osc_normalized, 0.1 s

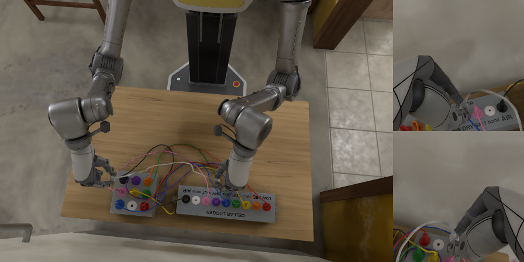R 714 -244 241, 6 35 -93, 99 -13 1, 2, tips 16 37 135, 17 63 136, 7 48 68, -11 47 60. L 683 77 202, 6 -35 -93, -99 -15 -1, 0, tips 17 -39 134, 18 -62 134, 7 -49 68, -11 -46 60. Base. Camera 805 27 1045, -31 -4 -95, -10 99 -1

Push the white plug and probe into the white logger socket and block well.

[0.103, 0.043, -0.068, 0.104, -0.007, -0.004, 1.00, 0.000, 0.000, 0.000, 0.000, 0.000, 0.000, 0.000, 0.000, 0.000, 0.000, 0.000, 0.000, 0.086, -0.083, -0.059, -0.097, -0.018, 0.013, 0.99, 0.000, 0.000, 0.000, 0.000, 0.000, 0.000, 0.000, 0.000, 0.000, 0.000, 0.000, 0.000, 0.000, 0.000, 0.000]
